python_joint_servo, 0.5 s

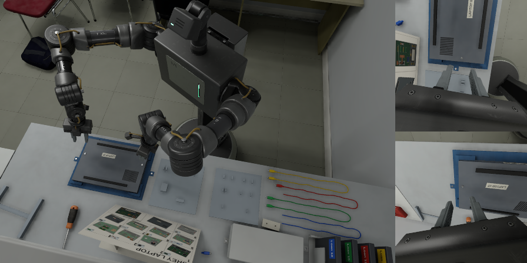R joints 106 33 -111 102 -68 -8 112, 602 -246 151, 34 1 -94, -68 69 -24, 40. L joints 113 7 -112 123 -59 -9 -45, 454 32 152, 27 -16 -95, -90 -39 -19, 40. Torso joints 732. Base. Camera 599 483 1239, -33 -29 -90, -67 74 0
right.servo_j([1.852, 0.582, -1.930, 1.786, -1.190, -0.131, 1.952])
right.gripper.move(0.040)
left.servo_j([1.976, 0.131, -1.963, 2.145, -1.033, -0.158, -0.788])
left.gripper.move(0.040)
torso.move(0.732)
base.move(0.000, 0.000, 0.000)

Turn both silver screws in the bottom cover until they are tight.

finish()
